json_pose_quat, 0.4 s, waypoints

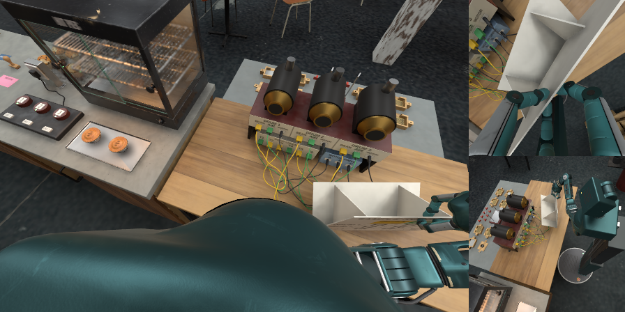R 377 -436 314, 14 5 -99, -94 -31 -15, 15, tips 0 -4 149, 19 11 149, -19 11 149. Base. Head 19 60. Camera 97 21 851, 47 16 -87, 33 -94 0
{"arm": {"position": [0.377, -0.436, 0.314], "rotation": [0.062, -0.809, 0.583, -0.042], "gripper": 0.015, "thumb": [0.000, -0.004, 0.149], "index": [0.019, 0.011, 0.149], "middle": [-0.019, 0.011, 0.149]}, "base": [0.000, 0.000, 0.000], "head": [0.334, 1.052]}

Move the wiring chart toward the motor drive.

{"arm": {"position": [0.373, -0.435, 0.316], "rotation": [0.062, -0.811, 0.580, -0.042], "gripper": 0.001, "thumb": [0.000, 0.015, 0.136], "index": [0.011, 0.005, 0.145], "middle": [-0.011, 0.005, 0.145]}, "base": [0.025, 0.000, 0.001]}
